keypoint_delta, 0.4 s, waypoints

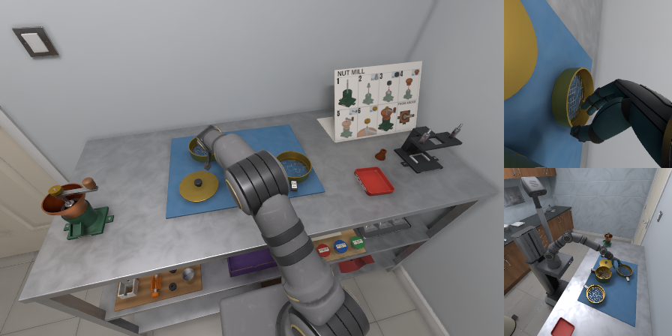R -146 564 637, 33 82 47, -82 0 58, 30, tips 13 18 105, 18 60 105, 3 60 106. Base. Head -13 46. Camera 648, 0 73 69, 100 0 0

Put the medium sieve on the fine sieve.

R508533516505495508496494512t500500500i500500500m500500500 B500500500
